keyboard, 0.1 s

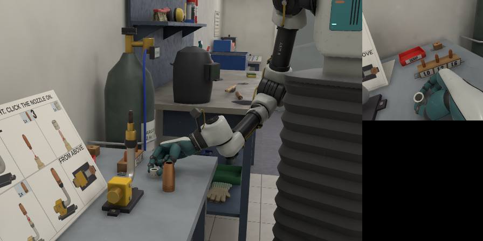R -67 413 1127, -50 63 -59, -75 1 66, 10, tips 15 29 124, 15 64 125, 7 45 63, -10 43 56, -22 42 51. Base. Camera 1256, 0 23 97, 100 -2 0

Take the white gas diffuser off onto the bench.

> z3 thumb 0 -2 0 index 0 2 0
